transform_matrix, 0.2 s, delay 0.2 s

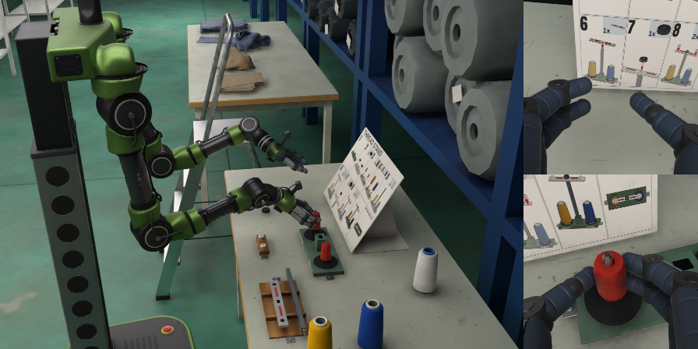R 648 -137 822, 77 -28 -57, -34 -94 1, 22, tips 0 -20 145, 12 18 146, -12 19 147. L 695 115 889, 80 -18 -57, -21 -98 0, 36, tips 0 27 146, 12 -26 146, -12 -26 147. Base. Camera 37 -1706 1802, 24 87 -44, 96 -28 -2
right matrix: 0.537 -0.336 0.774 0.648 -0.178 -0.942 -0.285 -0.137 0.824 0.015 -0.566 0.822; gripper: 0.022; thumb: 0.000 -0.020 0.145; index: 0.012 0.018 0.146; middle: -0.012 0.019 0.147
left matrix: 0.562 -0.212 0.799 0.695 -0.119 -0.977 -0.175 0.115 0.818 0.003 -0.575 0.889; gripper: 0.036; thumb: 0.000 0.027 0.146; index: 0.012 -0.026 0.146; middle: -0.012 -0.026 0.147
base: 0.000 0.000 0.000

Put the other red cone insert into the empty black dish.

right matrix: 0.537 -0.335 0.774 0.647 -0.178 -0.942 -0.284 -0.136 0.824 0.015 -0.566 0.807; gripper: 0.006; thumb: 0.000 -0.012 0.143; index: 0.012 0.011 0.145; middle: -0.012 0.010 0.144
left matrix: 0.562 -0.212 0.799 0.695 -0.121 -0.977 -0.174 0.115 0.818 0.001 -0.575 0.889; thumb: 0.000 0.027 0.145
